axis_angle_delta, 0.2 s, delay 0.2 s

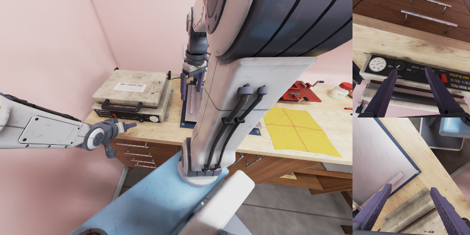R 501 -348 1136, 0 0 -100, 0 100 0, 80. L 615 -63 1007, 49 -44 -75, 48 86 -18, 57. Camera 220 -47 1463, 50 -39 -77, -61 -79 0

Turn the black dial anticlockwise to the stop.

right position: 0.0 0.0 0.0
left position: 1.5 -4.8 -3.3; rotation: -0.88 -0.43 -0.21 19.3
